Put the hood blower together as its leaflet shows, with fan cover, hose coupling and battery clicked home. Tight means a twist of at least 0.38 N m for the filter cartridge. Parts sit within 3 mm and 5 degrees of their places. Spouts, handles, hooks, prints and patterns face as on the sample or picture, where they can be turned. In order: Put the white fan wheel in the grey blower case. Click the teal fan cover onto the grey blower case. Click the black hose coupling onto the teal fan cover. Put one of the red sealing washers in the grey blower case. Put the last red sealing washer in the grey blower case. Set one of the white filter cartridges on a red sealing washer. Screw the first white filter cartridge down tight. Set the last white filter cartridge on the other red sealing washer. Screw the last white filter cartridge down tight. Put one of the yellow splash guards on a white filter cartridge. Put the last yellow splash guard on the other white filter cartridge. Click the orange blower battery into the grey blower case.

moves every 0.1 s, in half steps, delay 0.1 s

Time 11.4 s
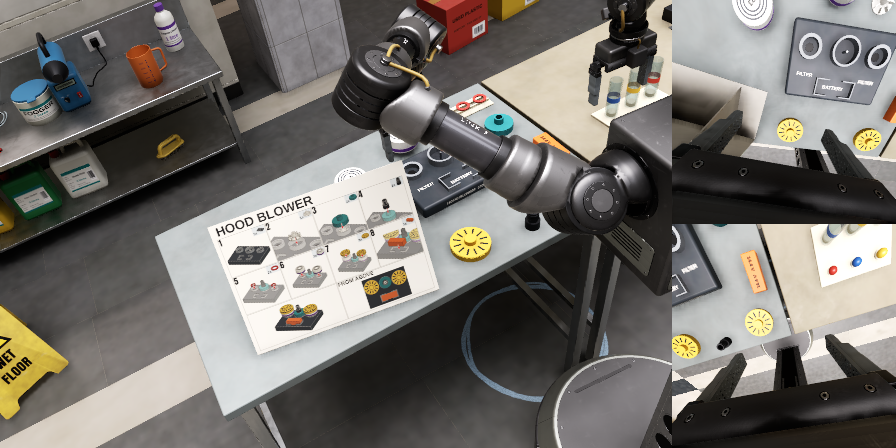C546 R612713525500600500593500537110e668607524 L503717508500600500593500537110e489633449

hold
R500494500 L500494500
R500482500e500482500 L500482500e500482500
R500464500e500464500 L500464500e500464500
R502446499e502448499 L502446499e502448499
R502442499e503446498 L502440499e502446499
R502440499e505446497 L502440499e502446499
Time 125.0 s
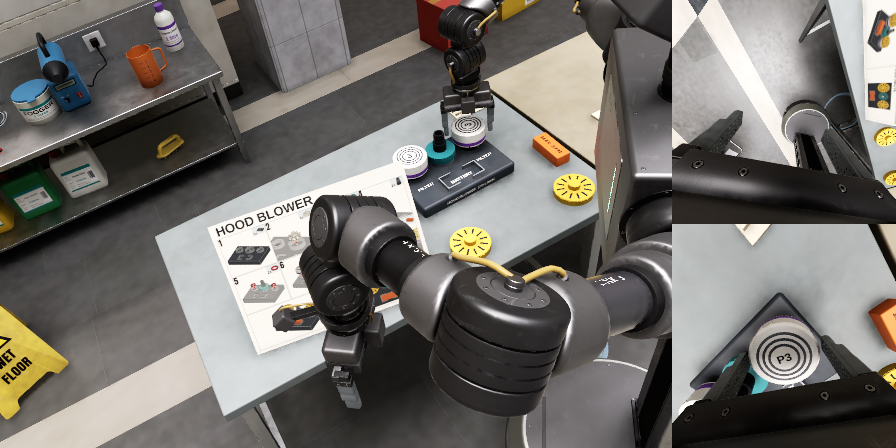C546 R538754562500600500600500504098e585657588 L473698367500600500522500598110e514615322

R500500500500492500500
R500500500500500500460
R500500500500500500460
R500500500500500500460
R500500500500500500460
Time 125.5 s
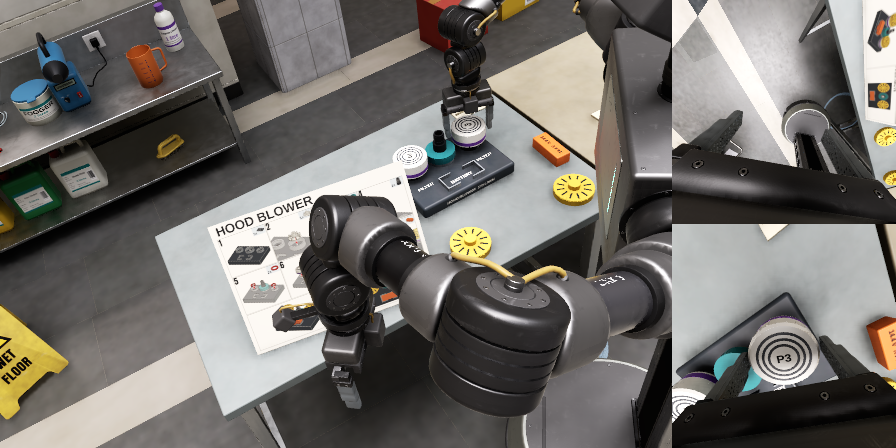C546 R538754562500600500599500513088e585658588 L473698367500600500522500598110e514615322

R500500500500500500490
R500500500500500500490
R500500500500508500490
R500500500500544500500e500498500
R500500500500586500500
R500500500500614500500
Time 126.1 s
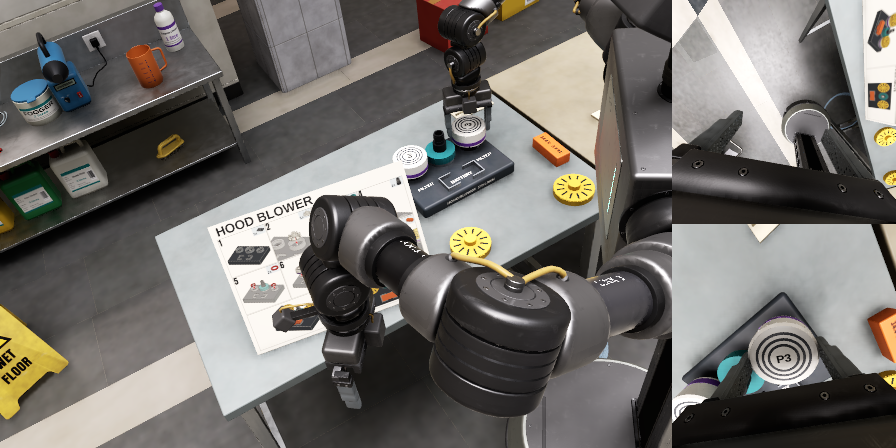C546 R538754562500600500600500497085e585658588 L473698367500600500522500598110e514615322

R500500500500622500500e504504502
R500500500500622500500
R500500500500622500500
R502500499501622502500e503502501
R502500499501624502500
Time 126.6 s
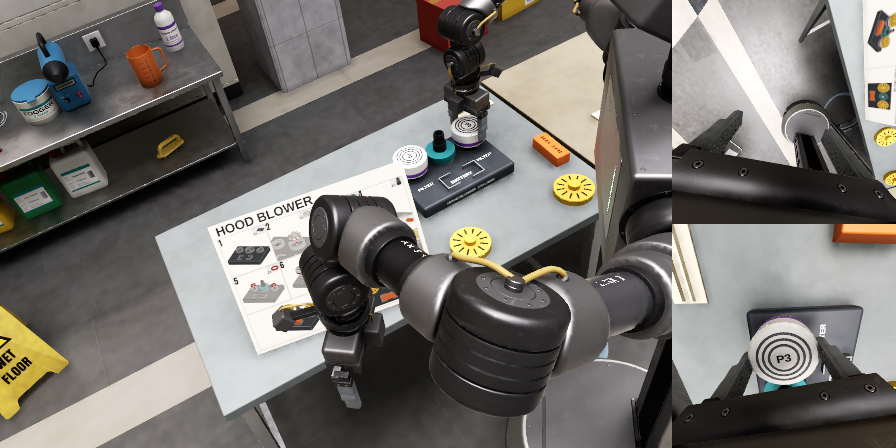C546 R538754562500600500554500416085e585659588 L473698367500600500522500598110e514615322

R502500499500624500500
R502500499501622502500
R502500499503622501500e497500499
R502500499502622499500
R502500499502624499500
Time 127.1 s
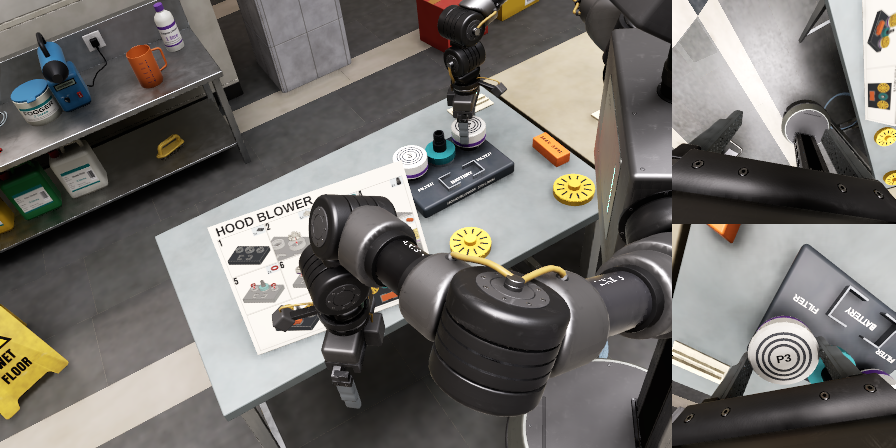C546 R538754562500600500460500408085e586660589 L473697367500600500522500598110e514615322

R501500497502624499500
R501500497502624499500e497504499
R501500497502624499500
R501500497502622499500
R501500497502624499500e493502497
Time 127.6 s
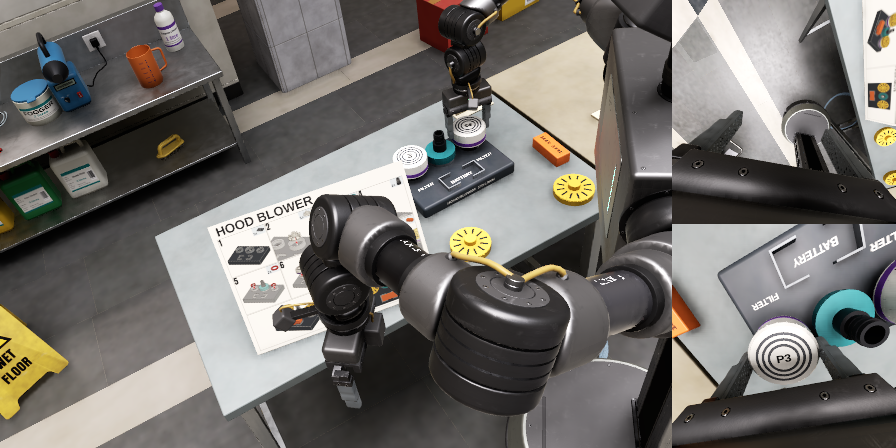C546 R538755563500600500401499484085e586661589 L473698367500600500522500598110e514615322

R501500497502622499500
R501500497502624499500
R501500497501624497500e494502499
R499500498501624497500
R499500498501624497500
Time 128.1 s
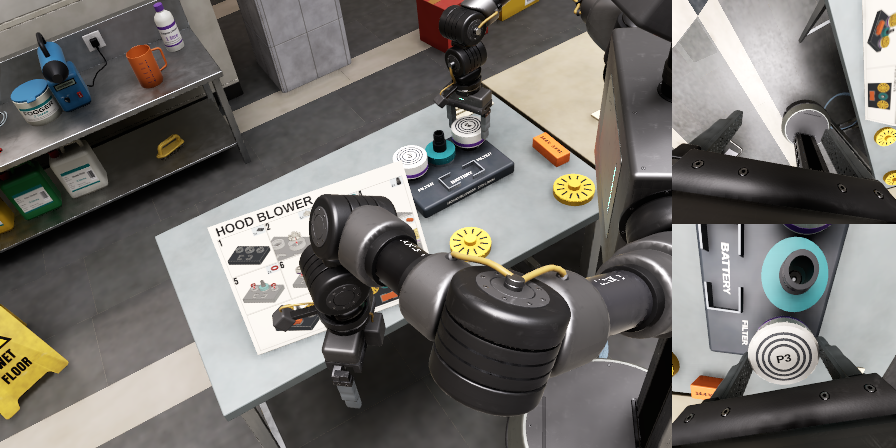C546 R538755562499600500431500573085e587662589 L473697367500600500522500598110e514615322

R499500498499624498500e496502498
R499500498499622498500
R499500498499622498500
R499500498499624498500
R499500498499616498500e497500499
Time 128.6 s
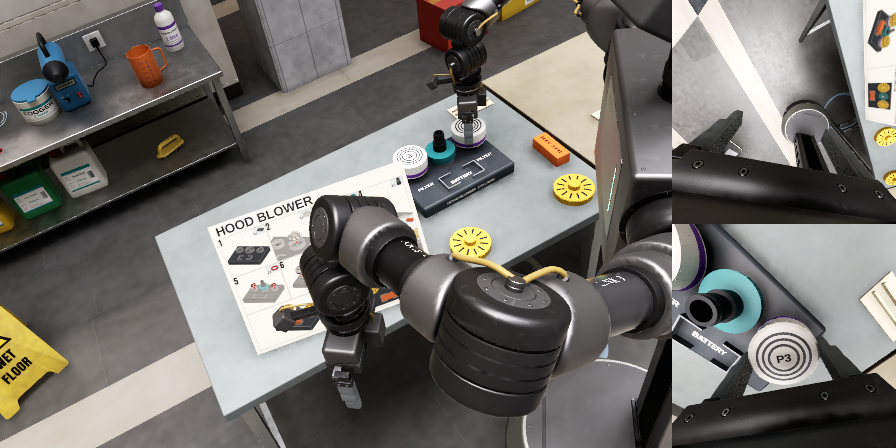C546 R538755562499600500513500599085e587662589 L473698367500600500522500598110e514615322

R499500498499580498500
hold
hold
hold
R499500498499500498513
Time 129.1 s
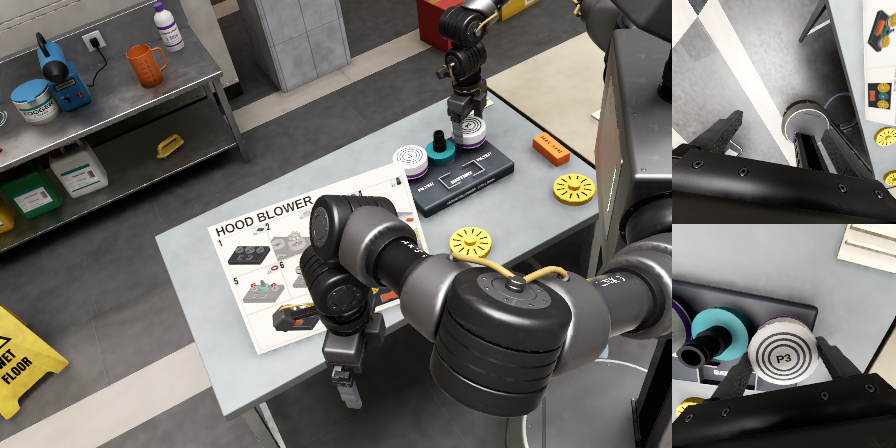C546 R538755562500600500563500578085e587663589 L473697367500600500522500598110e514615322

hold
hold
R500500500500500500500
R501498502500494500500
R501498502500456500500
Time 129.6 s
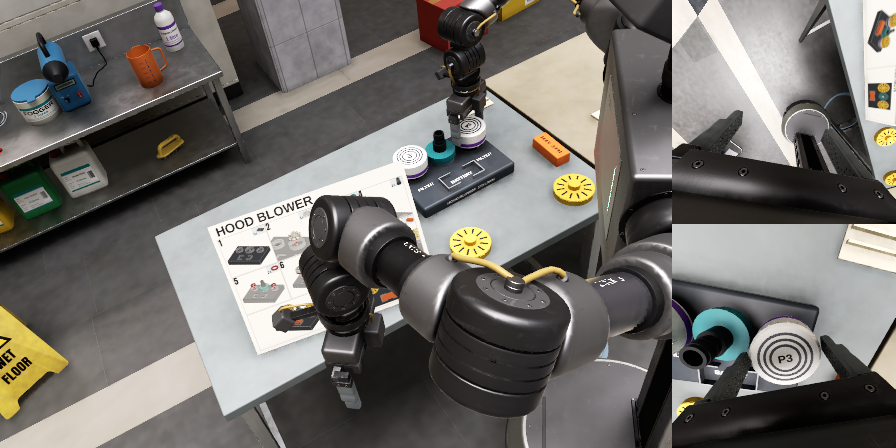C546 R538755562500600500563500578098e586663589 L473698367500600500522500598110e514615322

R500500500500414500500
R500500500500386500500e496494498
R500500500500378500500
R500498500500376500500
R502500499500376500500
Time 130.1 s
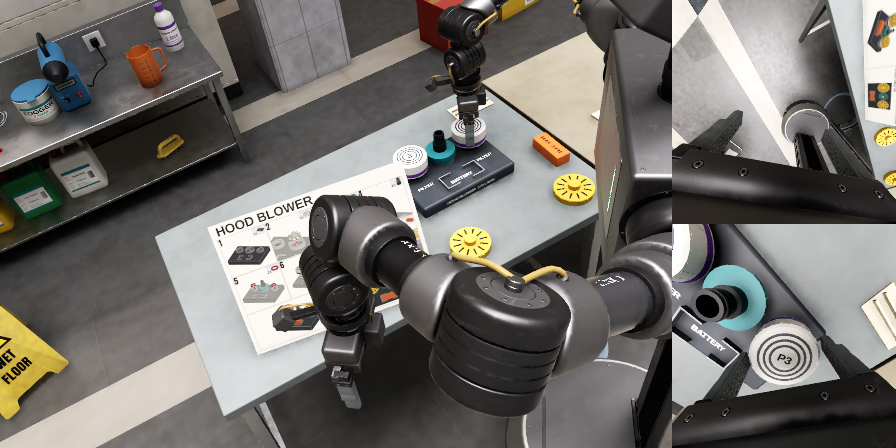C546 R538755562500600500495500600098e586662589 L473698367500600500522500598110e514615322

R500500500500378500500e496496498
R500500500499378498500
R500500500499378498500
R500500500500378500500
R500500500500376500500e501496502
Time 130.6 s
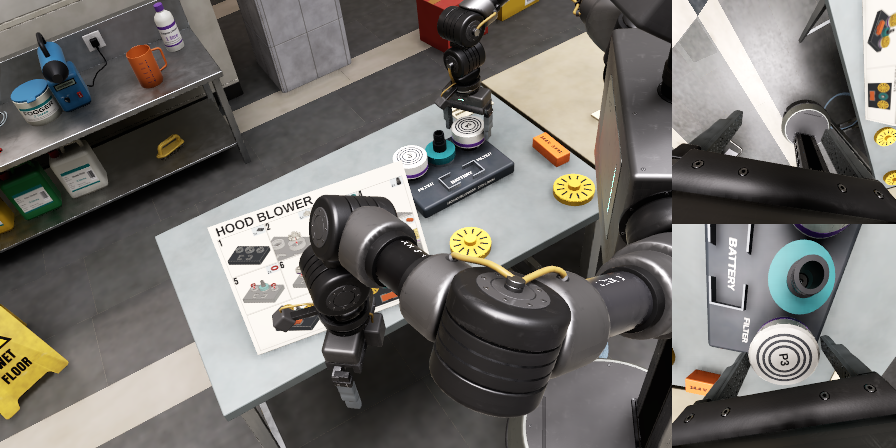C546 R538755562501600500414500551098e586661589 L473698367500600500522500598110e514615322

R500500500500376500500
R500500500500376500500e497490499
R500500500500378500500
R500498500500378500500
R500498500500378500500
